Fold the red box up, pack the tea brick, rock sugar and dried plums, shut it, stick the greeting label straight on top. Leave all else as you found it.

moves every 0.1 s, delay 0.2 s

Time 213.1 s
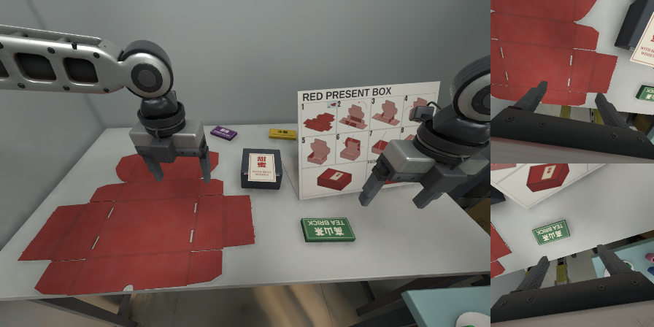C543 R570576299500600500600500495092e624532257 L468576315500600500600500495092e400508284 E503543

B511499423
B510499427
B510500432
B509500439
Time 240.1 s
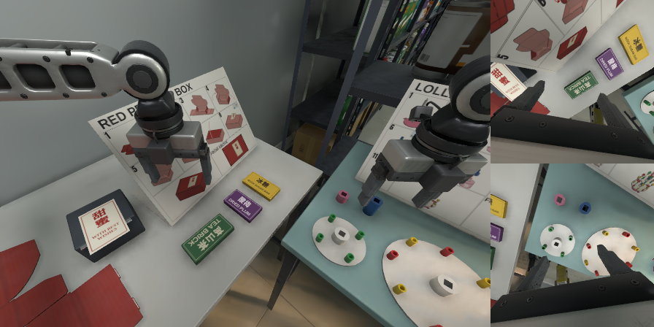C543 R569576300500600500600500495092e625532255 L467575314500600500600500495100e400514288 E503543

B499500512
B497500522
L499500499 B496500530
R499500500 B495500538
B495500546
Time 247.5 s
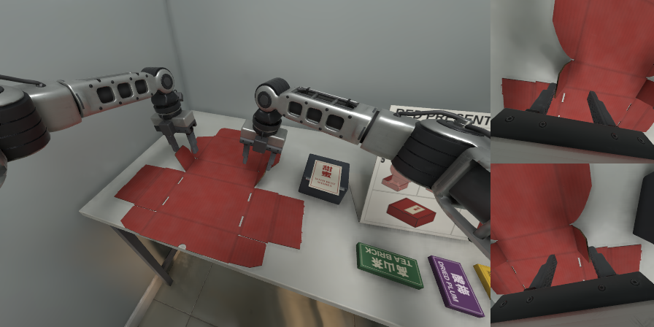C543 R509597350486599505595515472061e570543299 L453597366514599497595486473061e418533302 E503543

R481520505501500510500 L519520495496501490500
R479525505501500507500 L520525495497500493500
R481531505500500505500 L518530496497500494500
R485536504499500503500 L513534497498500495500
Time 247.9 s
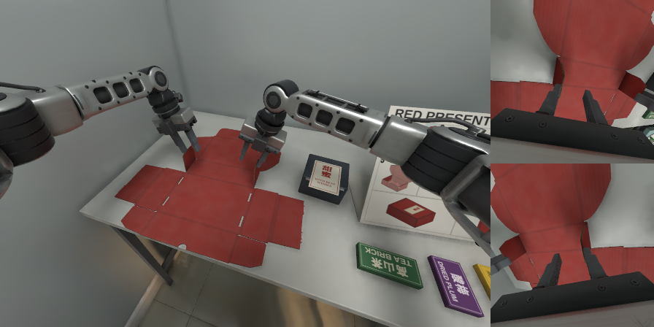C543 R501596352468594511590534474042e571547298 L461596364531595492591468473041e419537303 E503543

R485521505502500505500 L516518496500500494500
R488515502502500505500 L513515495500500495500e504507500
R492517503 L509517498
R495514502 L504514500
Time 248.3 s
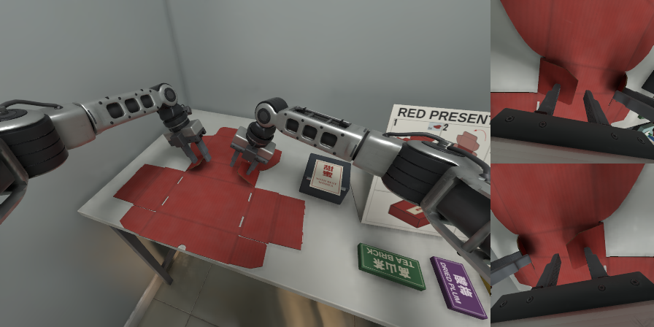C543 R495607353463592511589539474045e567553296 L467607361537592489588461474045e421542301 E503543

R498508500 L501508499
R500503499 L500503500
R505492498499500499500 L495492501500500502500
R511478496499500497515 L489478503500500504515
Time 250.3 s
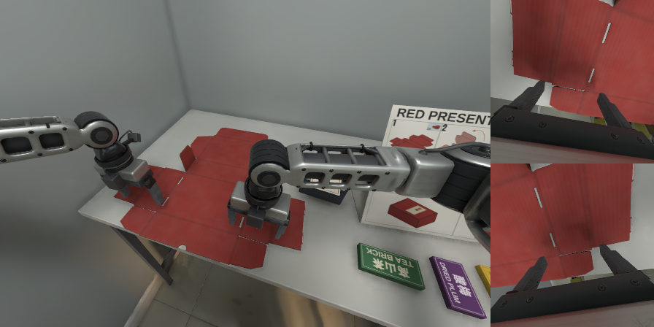C543 R505609298494600503596507472100e580554292 L430609321506600499596494472100e380532268 E503543

R499509499 L501508499
hold
hold
hold
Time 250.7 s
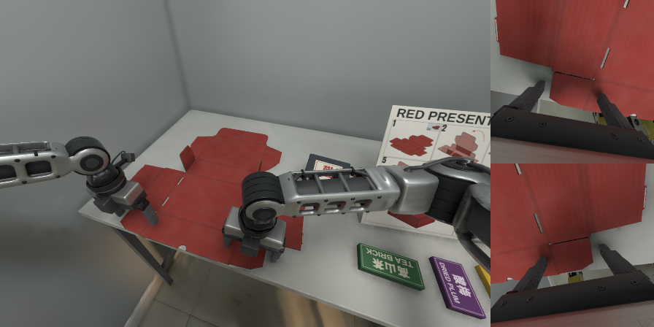C543 R503615293494600502596507471100e579556291 L428615315506600498596493472100e379533267 E503543

R494501502 L505501498
R489501503 L510501497
R489501503 L510501497
R494500502 L506500499
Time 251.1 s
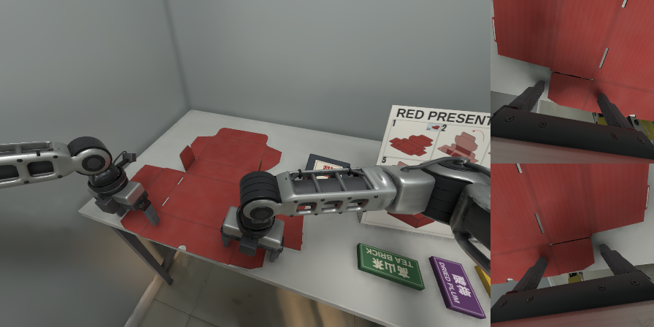C543 R502615294494600502596506472101e578557292 L429615315506600498596494472100e380533267 E503543

R497495501 L503496499
R497489501 L503490499
R495482501 L505482499
R492477502 L508477498
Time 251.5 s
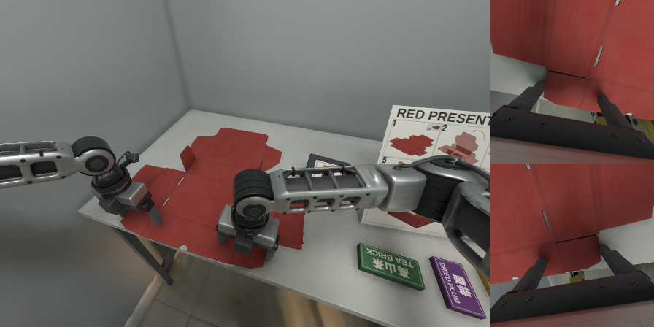C543 R500613294495600502596506471101e575556293 L431613314506600498596494472101e380533268 E503543

R487475504e489485508 L513475497
R483476505501500502488 L516477495500501498489
R483481505502500505500 L517482495499501495500
R485488505503500509460 L515488496497500491462
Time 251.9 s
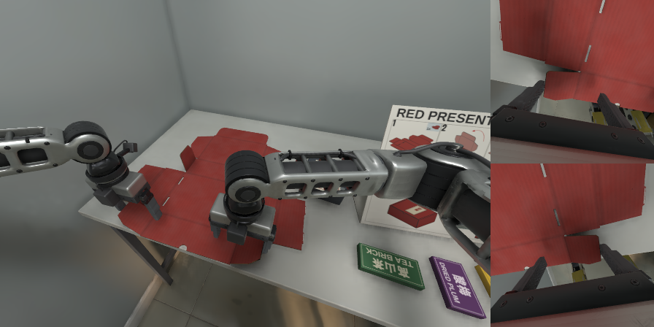C543 R497604295495600502596506471102e573552295 L434604314505600498596495472101e380531268 E503543

R490494504503500512469 L510493498496500488500
R494496502504499514488 L506496499496500486488
R493498502504500513500 L507498498497500487500
R489501503503500511495 L511501497497500490495
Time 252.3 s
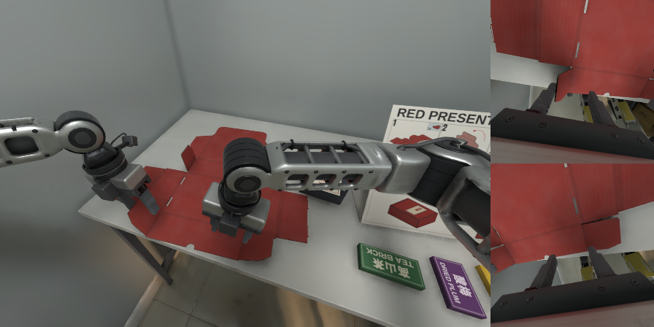C543 R492599297480598506594521472050e575551294 L440599312520598494594479472050e379530265 E503543

R484505505502500508500 L516505495498500493500
R481508506502500505500 L520508494498500494500e503500507
R481512505501500504500 L519511494498500495500
R483514505501500505500 L517514495499500495500
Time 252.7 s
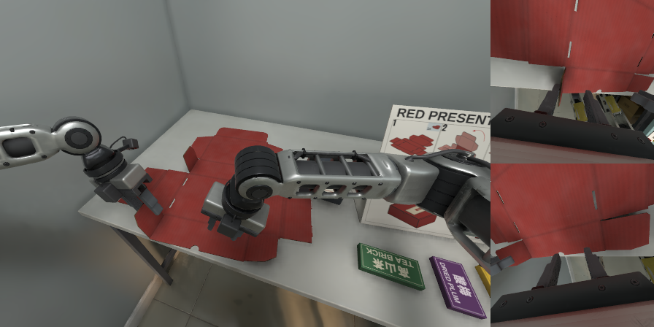C543 R487600298469594509591533473045e576554293 L445600311531595491591468473046e378532265 E503543

R486517505502500505500 L515517496499500495500
R488518503502500504500 L513519496499500496500
R492517502501500503500 L508517498
R496513501 L504514499500500499500
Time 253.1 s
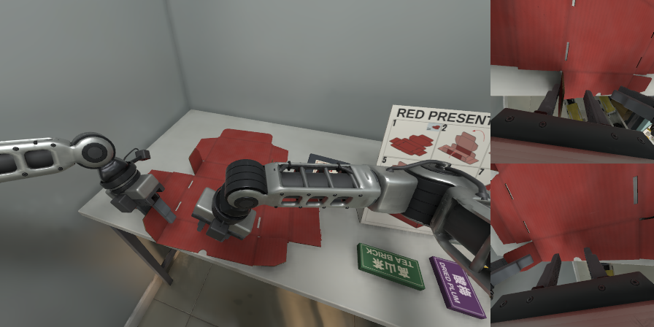C543 R480607300463592511588539474045e573559292 L452607309537592489588461474046e380533268 E503543

R499508500 L501508500
R500501500 L500502500
R505487499499500498500 L495487501501500502500
R512474497499500496515e504481507 L489474503501500504515
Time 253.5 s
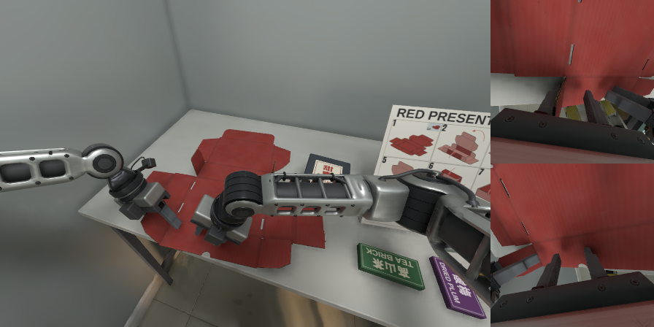C543 R478611300461591512588541474045e572563291 L453612308539591488588460474045e381535270 E503543

R519469494498500494500 L481468506502500506500
R525472493497500491518 L475471507502500508521
R533482490497500489500 L467482510503500511500
R539493492496500487523 L463494515503500513523
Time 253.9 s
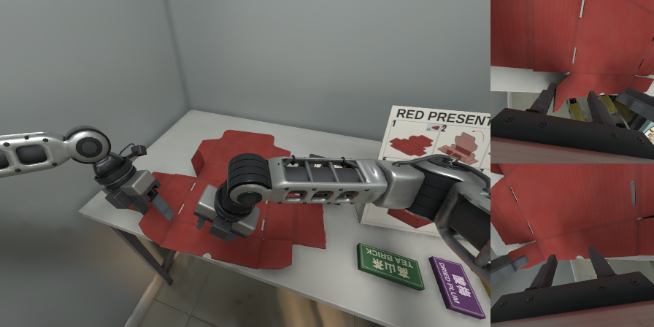C543 R484602299467594510590534473070e574557293 L447602310533594491590466473070e380532267 E503543

R538503510496500486500 L473504529504500514500
R534509529496500487507 L487509542504500513507e519496532
R536512533497500490500 L488512547503500510500e520497532
R541512526498500493500 L480512544502500507500e517501525
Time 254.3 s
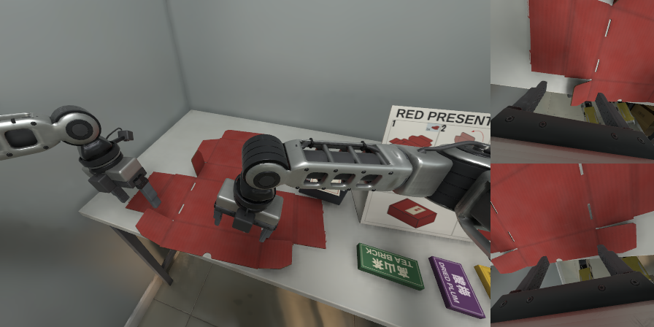C543 R501600302487599504595514472100e580550293 L435600322513599496595487472100e382530271 E503543

R546513518 L472512539e512505517
R548514514 L468514537e512505514
R545521511 L469521535e513510515
R538526510e525504482 L473527530
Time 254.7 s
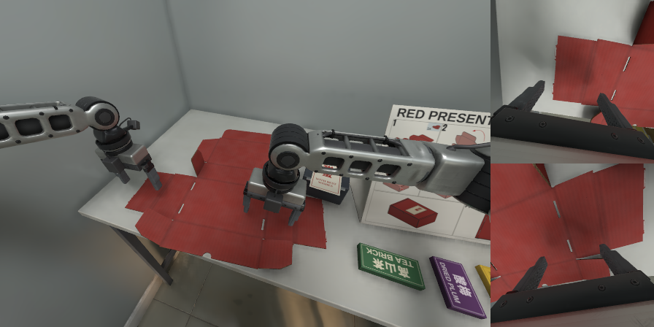C543 R520605311493600502596507472100e592549288 L424605339507600497596493472100e388531279 E503543

R522523507 L484524518
R507515503 L495515507
R500507500 L501508501
hold
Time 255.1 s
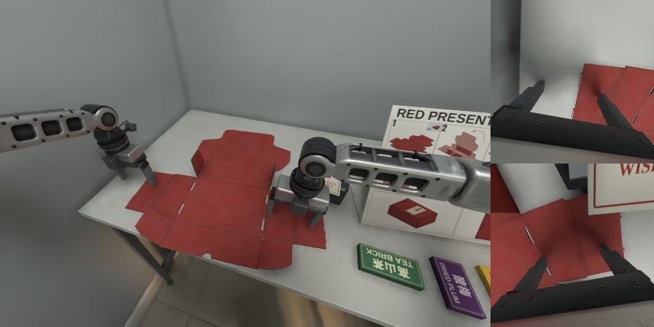C543 R530614314493600502596507472100e599551283 L417614347507600497596493472100e393535284 E503543

hold
hold
R498491497500496501500 L508485487500496500500
R496480493500492501500 L516470473500493500500
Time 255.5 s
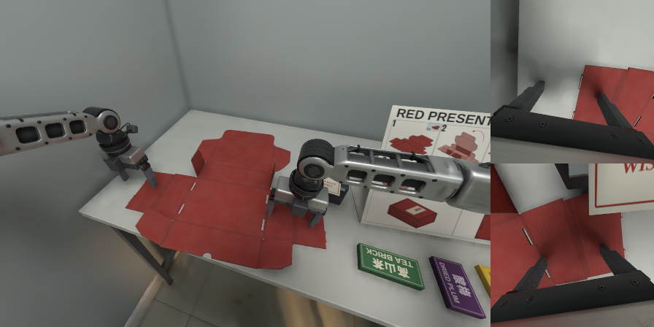C543 R530614314494600502596506472100e599551283 L417615348506600498596493472101e393535284 E503543

R492478484500494501500 L522467462500494500500
R488486476 L525475456
R485491473 L529484454
R484494472 L532491453
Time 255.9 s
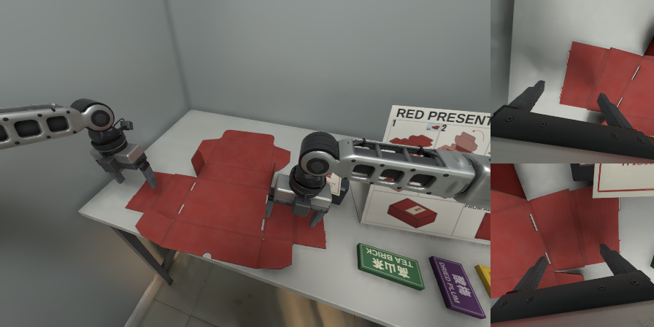C543 R527607308493600501598507479100e599549283 L425603333506600499598494479100e384530275 E503543

R484500471 L534497453
R485507473e490505505 L532504455
R488515479 L524522467
R492520487 L514538481e504509507
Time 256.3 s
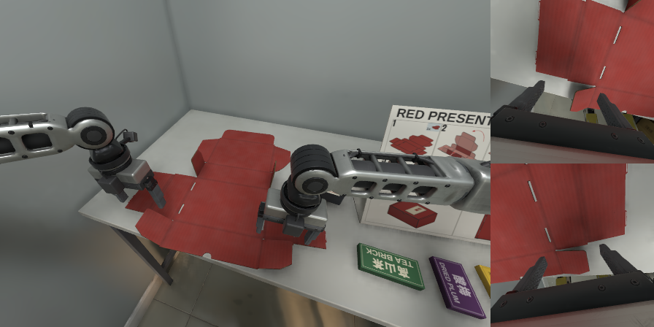C543 R521607296493600501597507479100e596551285 L439602313506600499598494479100e381530270 E503543

R495519494 L507534491
R496514499 L501519498
R492507501 L495508502500501499500
R487502502500501500500 L491503505
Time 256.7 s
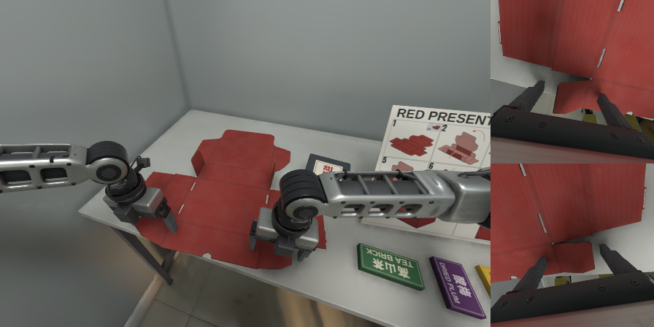C543 R518614292493600501597507479100e593555285 L443614308506600498598493479100e383533272 E503543

R482500502500502501500 L489500507500502500500
R482500502500502500500 L488500507
R483500502500502500500 L488500507500502500500
R483500503501502501500 L488500506500502500500
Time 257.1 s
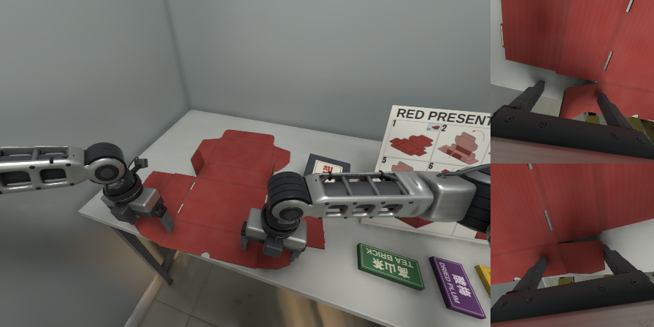C543 R512615293494600501597506477100e587556288 L438615311507600498597493477100e382533271 E503543

R484500503501502501500 L489500506500502500500
R484500502500502500500 L490500506500502500500
R489500501 L493500504
L497500501
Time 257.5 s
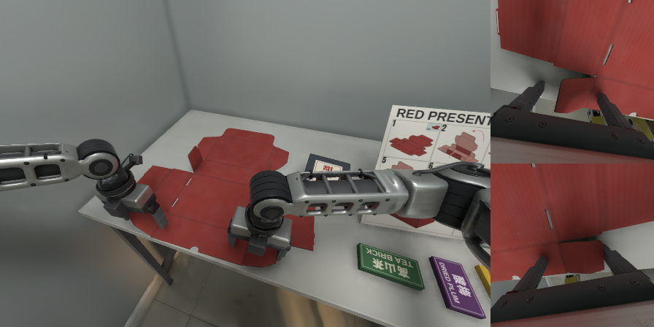C543 R505615294494600502596507474100e580558290 L434615313507600498596493474100e381533269 E503543

hold
hold
R500499501500502501500 L508500503500502500500
R498497502500504500500 L515498506500504500500
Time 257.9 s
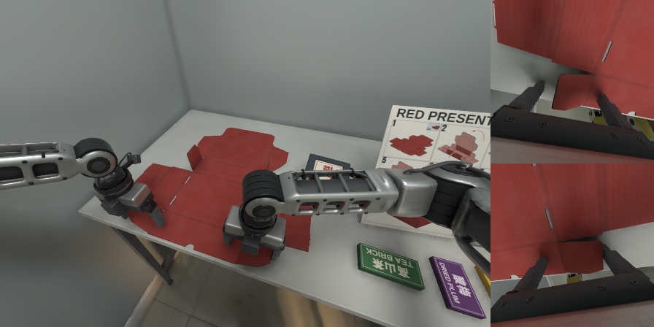C543 R504615294494600502596507474100e579558291 L433615314507600498596493474100e380533269 E503543

R495491502 L515491504
R491484503 L512484499
R489479503 L512480496
R487478504500500501490e489488508 L513478496500500499489
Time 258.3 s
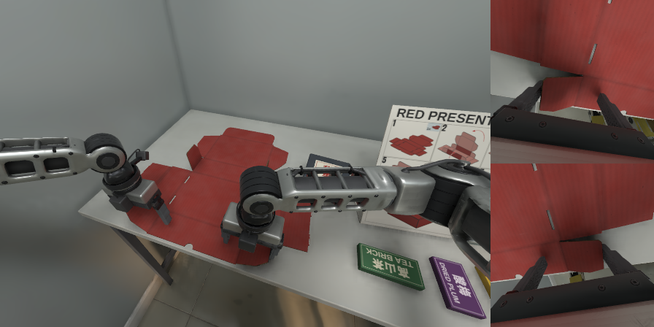C543 R502611295494600502595507470100e577557292 L439611315507600498595493471101e383532272 E503543

R489478504501500504500e494492504 L511477497499500496500e499491499
R491479503503500508470e505493501 L508478498498500493460
R495484502504500511500 L506484498497500489500
R496490501504500512488 L505491498496500487488
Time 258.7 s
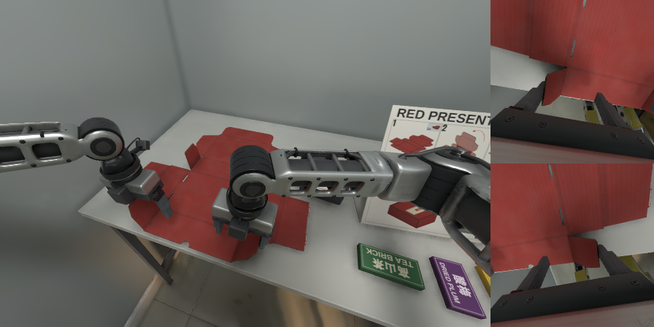C543 R497602296488599504595513470062e576553294 L443602313512599497595488471062e382529271 E503543

R492497502503500511500 L507497498496500488500
R488501503503500510495 L511501497497500491495
R484505505502500508500 L516505495498500493500
R482508506502500506500 L520508494498500494500
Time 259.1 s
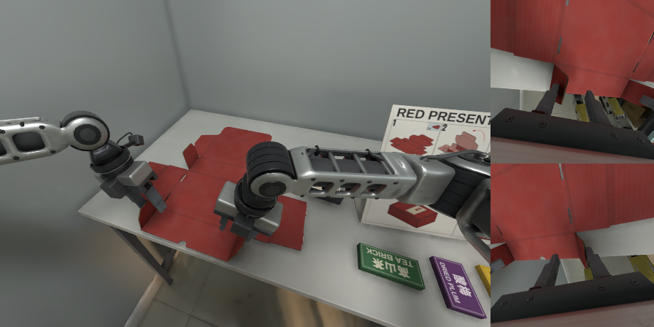C543 R494599297474596509592528471045e580554292 L446599313527596492592472472045e380530268 E503543

R481512506501500504500 L519511494498500495500
R482515505501499504500 L517514495499500496500
R485517505502500505500 L515517495499500496500
R488519504502500505500 L512519496499500495500e504504506
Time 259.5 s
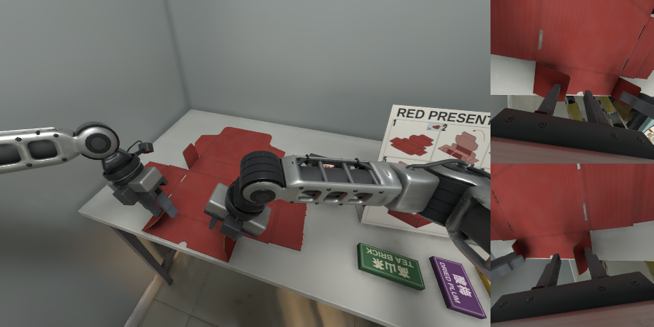C543 R486604300465593511589536472045e577559291 L454604310535593489589464472045e382533271 E503543

R493518502 L507517497499500497500e504505505
R497515501 L504514499e503505504
R499509500 L502509500
R501502500 L500505500
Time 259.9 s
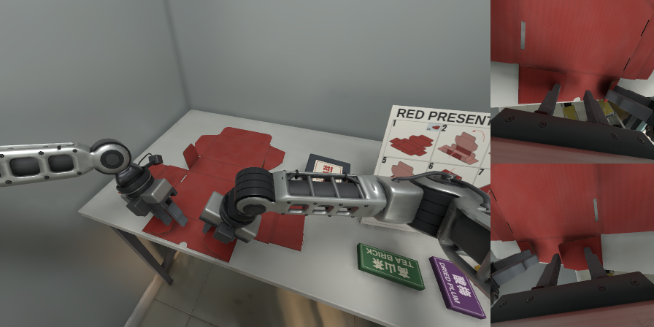C543 R483611301461591513587541473045e576564290 L458610309538592488587460473045e384535273 E503543

R505490498499500498500 L495493501500500501500
R511476497498500496516 L489480503501500503516
R518468495498500494500 L482470506502500505500
R525471492497500492521e509476507 L476471508502500508518
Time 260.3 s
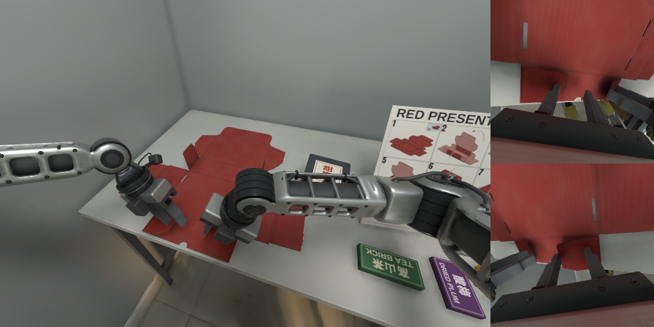C544 R485607300464593511588538473049e576561290 L455607309536593489588462472052e383534272 E503543

R533482490496500489500 L467481510503500511500
R539492492496500487523 L463493515504500513523
R538502509496500486500 L474503529504500513500e508493512
R535509528496500487507 L487509543504500513507
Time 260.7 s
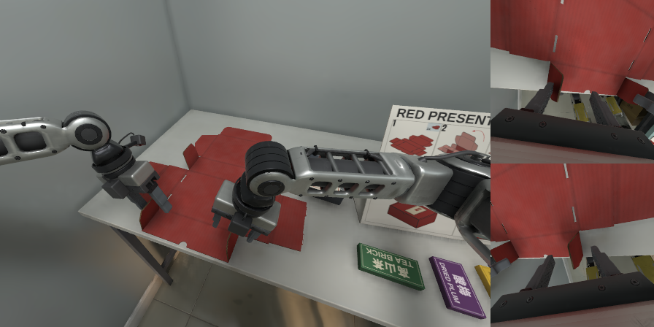C543 R496598297476597508592526471083e580554292 L444598313524597492592475471083e381530269 E503543

R537512532496500490500 L488512548503500510500
R541512525498500494500 L481513544502500507500
R545512517500500497500 L472512540
R548514513e535498479 L468514538
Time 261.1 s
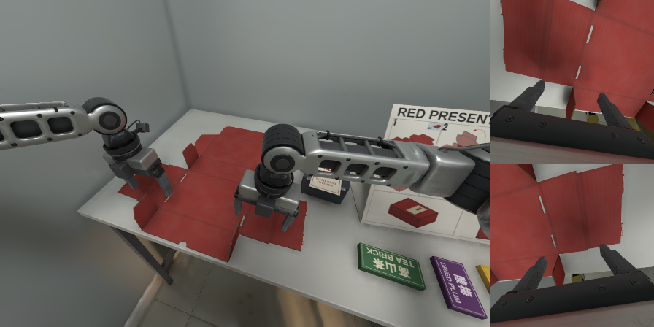C543 R514602308492600502595508470100e589550290 L436602332508600497595492470100e388529279 E503543

R546521511e532499478 L469521535
R539527510 L474527530
R522523507 L485524518
R507514503 L495515507
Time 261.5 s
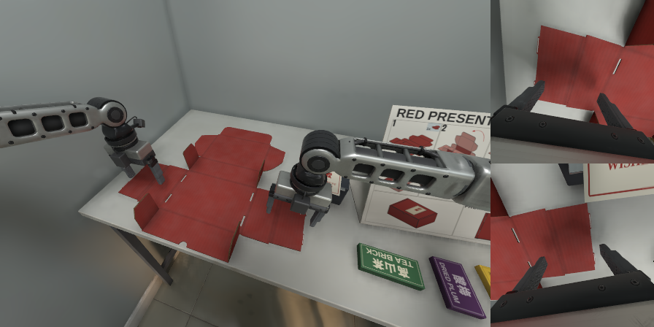C543 R531609312493600502595507471100e600550283 L424609346507600497595493470100e392532283 E503543

R500506500 L500507501
hold
hold
R495501501 L500499501500501500500
